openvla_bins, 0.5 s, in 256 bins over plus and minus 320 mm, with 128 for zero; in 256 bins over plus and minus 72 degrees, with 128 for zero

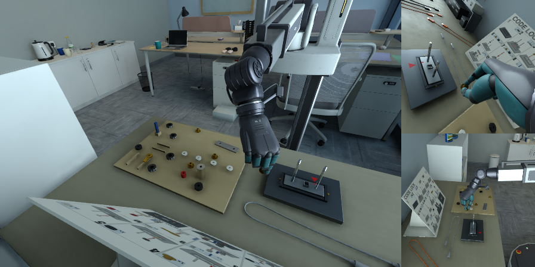R 160 83 461, 14 79 60, 15 58 -80, 0, tips 15 39 122, 16 62 122, 7 32 72, -8 29 65, -17 31 58. Base. Camera 443, -6 -81 -59

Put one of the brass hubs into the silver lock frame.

174 114 110 129 143 139 0 128 128 128 128 128 128 128 128 128 128 128 128 128 128 128 128 128 128
